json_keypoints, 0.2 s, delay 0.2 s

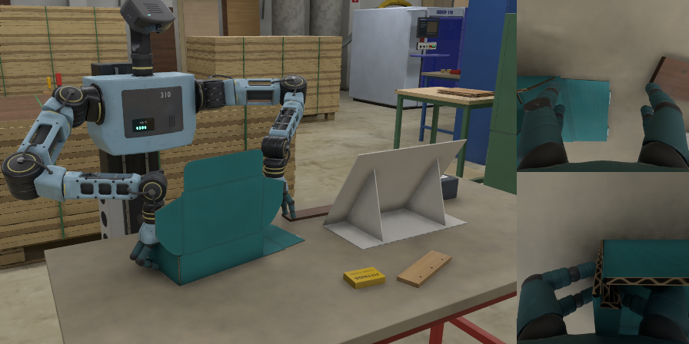R 419 -158 798, 1 -2 -100, -2 100 -2, 10, tips 19 -13 109, 19 13 109, -19 13 109, -19 -13 109. L 390 247 835, 1 -2 -100, -2 100 -2, 112, tips 19 66 131, 19 -65 132, -19 -66 131, -19 66 131. Base. Camera 1470 -635 1388, -76 58 -28, 61 80 0
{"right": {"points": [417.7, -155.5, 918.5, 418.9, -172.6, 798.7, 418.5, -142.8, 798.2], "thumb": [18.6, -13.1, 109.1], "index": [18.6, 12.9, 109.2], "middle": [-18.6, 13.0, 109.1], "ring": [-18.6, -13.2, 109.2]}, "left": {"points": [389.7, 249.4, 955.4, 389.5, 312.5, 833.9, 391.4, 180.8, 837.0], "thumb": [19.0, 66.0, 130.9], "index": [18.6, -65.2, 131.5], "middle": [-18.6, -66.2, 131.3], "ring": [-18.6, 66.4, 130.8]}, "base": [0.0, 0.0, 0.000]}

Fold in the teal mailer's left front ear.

{"right": {"points": [417.9, -155.8, 904.6, 418.1, -173.4, 785.1, 417.8, -146.8, 784.2], "thumb": [18.5, -13.1, 109.4], "index": [18.6, 9.7, 107.9], "middle": [-18.6, 9.3, 107.0], "ring": [-18.6, -13.8, 109.8]}, "left": {"points": [329.4, 234.4, 950.7, 328.0, 298.7, 829.9, 330.0, 167.0, 831.6], "thumb": [18.9, 66.0, 131.0], "index": [18.6, -65.6, 131.4], "middle": [-18.6, -65.9, 131.6], "ring": [-18.6, 66.3, 130.9]}, "base": [0.0, 0.1, 0.000]}
